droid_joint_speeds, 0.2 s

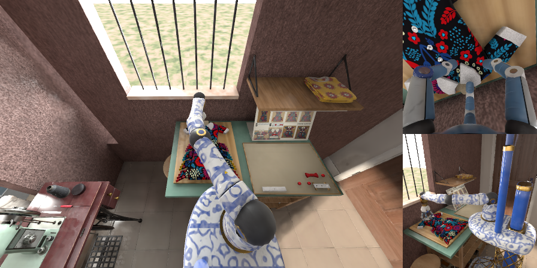R joints -34 91 -83 39 85 84 -37, 686 165 80, 1 0 -100, 84 54 1, 55, tips 0 -35 147, 31 18 147, -30 18 147. Torso joints 591. Base. Head 0 52. Camera 16 151 829, 62 0 -78, 0 -100 0

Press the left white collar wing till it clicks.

[-0.03, 0.04, 0.01, 0.01, -0.01, -0.05, 0.02, 0.61, 0.000, 0.000, 0.000, 0.000, 0.000, 0.000, 0.000, 0.000, 0.000, 0.000, 0.000, 0.000, 0.00, 0.00, 0.00]
